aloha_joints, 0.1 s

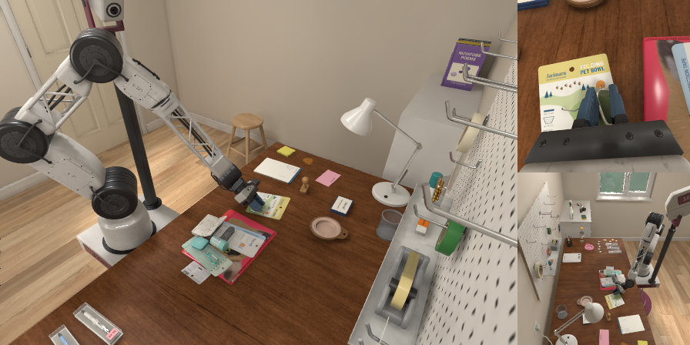R joints -54 -35 77 106 73 -33 141, 418 381 35, 75 16 -64, 20 -98 0, 19. Camera 961 -424 901, -46 67 -58, 82 57 1
[-0.941, -0.603, 1.347, 1.859, 1.266, -0.569, 2.454, 0.21]

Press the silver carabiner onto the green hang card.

[-0.941, -0.603, 1.350, 1.857, 1.265, -0.569, 2.455, 0.21]
